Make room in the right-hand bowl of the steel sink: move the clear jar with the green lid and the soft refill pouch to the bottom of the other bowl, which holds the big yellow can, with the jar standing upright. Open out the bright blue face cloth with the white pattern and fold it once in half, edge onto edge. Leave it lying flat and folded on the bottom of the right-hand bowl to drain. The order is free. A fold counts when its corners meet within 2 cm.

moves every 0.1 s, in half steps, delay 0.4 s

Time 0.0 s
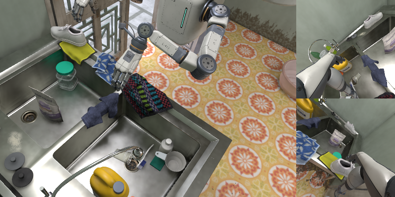C554 R439708538500600500439500421096t515488623i521606624m504606625r487607622l472604602e507690577 L497691415500600500560500580096t515512623i521394624m504394625r487393622l472396602e573661410

hold
Rt500499499i500502499
Rt500492497i500509496m500505498r500503499
Rt499485492i500515491m500514492r500509495l499505497
Rt501480487i500521485m500516489r500515490l499511492
Rt500485488i500515488m500514488r500516488l498517485
Rt500491492i500510491m500509492l499513488
Rm500508494r500508493
Rt500498497r500506495l499504495
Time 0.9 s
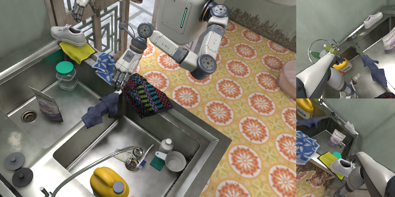C554 R439708538500600500439500421096t515477618i521616619m504616620r487613618l471607600e507690577 L497691415500600500560500580096t515512623i521394624m504394625r487393622l472396602e573661410

Rt500500499i500499501m500501500r500502499l500501498 Lt500499500i500501500m500501500r500501500l500501500
R498496493502502501500t500508508i500488510m500488510r500489509l502489511 L508496496500504500500t500489501i500512501m500512500r500512500l500509505
R495492479503506503500t500512510i500488510 L521492489497508501500t500488501i500514501r500512500l500508504
R490484458507510509500t500511508i500487509m500487509r500487509l501495505 L544482478496516500500t500486501i500513500m500512500r500511500
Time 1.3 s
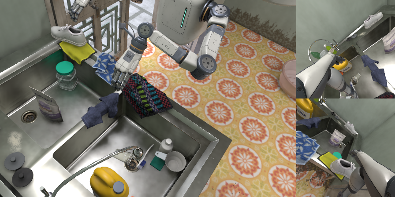C554 R439708538500600500439500421096t515465608i521629608m504629609r487628607l470622587e507690577 L497691415500600500560500580096t515512623i521394624m504394625r487393622l472396602e573661410

R485474437512516513500t500508504m500494503r500495504l500498502 L566474467496526500500t500487500i500512500m500512500r500512500l501511503
R480470422516520514500t500505502m500496502r500496503 L582466458495532502500t500488500i500512500m500512500r500512500l500513502
R475472418516522514500t500503502i500501500m501500500 L590466454493534502500t500488500i500512500m500512500r500512500l500512501
R471480423518524515500t500501500i500496502m500497501 L590464454493536502500t500489500i500512500m500512500r500512500
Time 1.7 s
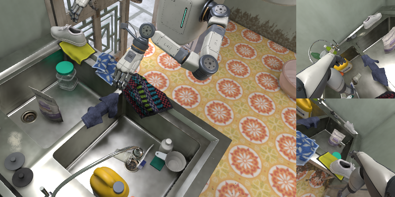C554 R438707536498600502437500422096t515473615i521619617m504619618r487619614l472612597e505690576 L500690413500600499563501577080t515501624i521407625m504405625r488404622l472404607e579660408

R468486431519524513500t500495498i500499501m500499501 L588464454494536500500t500490500i500505500m500511500r500511500l500507499
R467490439517522513500t500501500i500498501m499500500 L585466455494534500500t500498500i500504500m500505500r500505500l500502499
R470496444517520511500t500510504i500495502m500498501 L579468459493532502500t500497500m500503500r500503500l500503500
R472498449515520510500t500503501i500500499m501500500e419418466 L574470461493528502500i500502500
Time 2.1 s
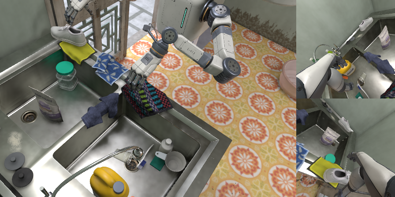C554 R433701520489598515426502433096t515480619i521614619m504614620r487614618l472611598e490685574 L518683404498600494580505560049t515486625i521423625m504420625r488419622l473420610e605657406

R475498463512516509500t500498499i500502499m500501500e440434465 L559476468496522500500t500499500
R479500471511514506500t500496499m500501500e460474458 L550480474496520499500t500499500
R481502471509512503500 L545482476496520499500
R480500467511512506500 L548482475496520500500
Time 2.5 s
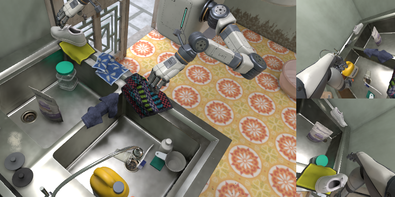C554 R426699507484594531416503447096t515484620i521609622m504612621r487614618l472611598e471670567 L536675394494599490592509538036t515479625i521428625m504428625r488428622l473425609e626652413

R476498457514516507500 L561478469496522500500
R470498448518518509500 L566474465496526500500
R468496443519520511500 L556478470496522500500
R468496448517518511500 L537486480496516500500
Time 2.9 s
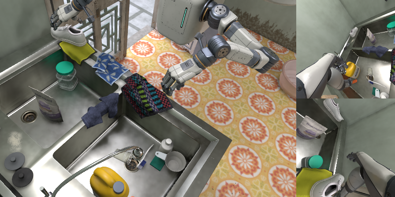C554 R420699501484590541410503457096t515480619i521613620m504613621r487614618l472611598e463669555 L547670389492599488597510522034t515478625i521429625m504429625r488428622l473426610e634649418

R476496461512514507500 L518492492498508499500
R486498475509510505500 L505498498
R492500488
R497500497
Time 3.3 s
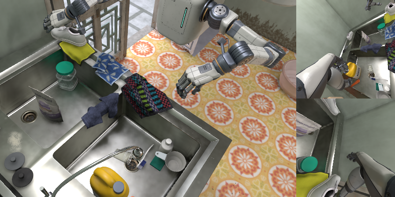C554 R414698491485582555404502471096t515480619i521613620m504613621r487614618l472611598e460675533 L559665382489598486599512506034t515478625i521429625m504429625r488428622l473426610e639647421

hold
hold
R500500500 L500500500
Re491482507
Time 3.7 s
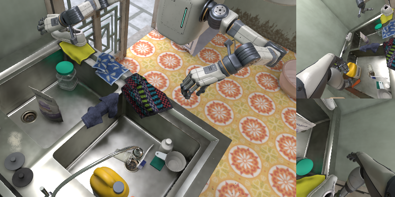C554 R411697486486579560403500477096t515480619i521613620m504613621r487614618l472611598e460675526 L560665381489598486599511504034t515478625i521429625m504429625r488428622l473426610e639647421

Re484466513
Re482462513
Re485462512
Re486462508
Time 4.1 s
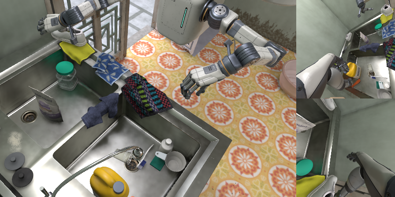C554 R411697486486579560403500477096t515480619i521613620m504613621r487614618l472611598e459674527 L560665381489598486599511504034t515478625i521429625m504429625r488428622l473426610e639647421

R499498497e489462507
Re490464503
Re492462505
Re492464504
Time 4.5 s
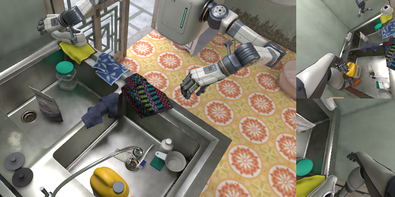C554 R411697486486579560403500477096t515480619i521613620m504613621r487614618l472611598e456665529 L560665381489598486599511504034t515478625i521429625m504429625r488428622l473426610e638647421

Re493462502
Re495466502
R499498502499500502500e496466500
Re496464499
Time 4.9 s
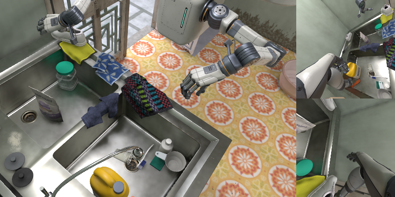C554 R411697486486579560403500477096t515480619i521613620m504613621r487614618l472611598e454657530 L560665381489598486599511504034t515478625i521429625m504429625r488428622l473426610e639647421

Re497464497
R501500498e500468496 Le504496501
Re498474495
R500500500
